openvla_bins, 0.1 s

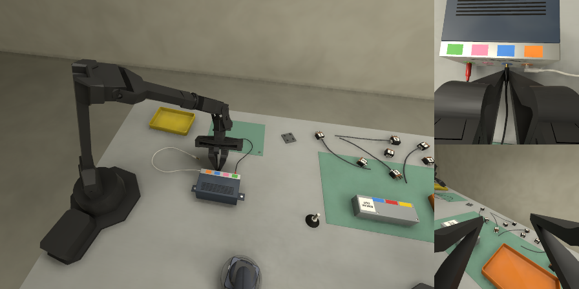R 680 165 450, -30 -73 61, 90 -43 -9, 66. L 5 80 732, -1 93 38, -98 -9 19, 6. Camera 659, 0 -62 -79

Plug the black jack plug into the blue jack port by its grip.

128 128 128 128 128 128 255 128 128 128 128 128 127 0
